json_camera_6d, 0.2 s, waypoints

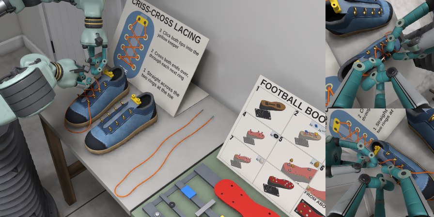R -258 -108 1331, 43 1 90, -37 91 17, 18, tips 0 24 115, 12 6 146, -12 7 146. L -236 -128 1366, -4 96 29, -64 20 -74, 10, tips 0 -28 100, 5 -1 144, -5 -1 144. Base. Camera 1000, 0 -72 -70
{"right": {"position": [-0.258, -0.108, 1.331], "rotation": [0.824, 0.406, -0.396, -0.369, 0.914, 0.170], "gripper": 0.018, "thumb": [0.000, 0.024, 0.115], "index": [0.012, 0.006, 0.146], "middle": [-0.012, 0.007, 0.146]}, "left": {"position": [-0.236, -0.128, 1.366], "rotation": [0.766, 0.215, -0.606, -0.642, 0.203, -0.740], "gripper": 0.010, "thumb": [0.000, -0.028, 0.100], "index": [0.005, -0.001, 0.144], "middle": [-0.005, -0.001, 0.144]}, "base": [0.000, 0.000, 0.000]}

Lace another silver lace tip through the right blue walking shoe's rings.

{"right": {"position": [-0.257, -0.109, 1.333], "rotation": [0.826, 0.403, -0.394, -0.364, 0.915, 0.173], "gripper": 0.018, "thumb": [0.000, 0.024, 0.115], "index": [0.012, 0.007, 0.147], "middle": [-0.012, 0.007, 0.146]}, "left": {"position": [-0.236, -0.128, 1.366], "rotation": [0.766, 0.214, -0.605, -0.641, 0.203, -0.740], "gripper": 0.020, "thumb": [0.000, -0.028, 0.100], "index": [-0.013, 0.000, 0.133], "middle": [0.012, 0.003, 0.133]}, "base": [0.000, 0.000, 0.000]}
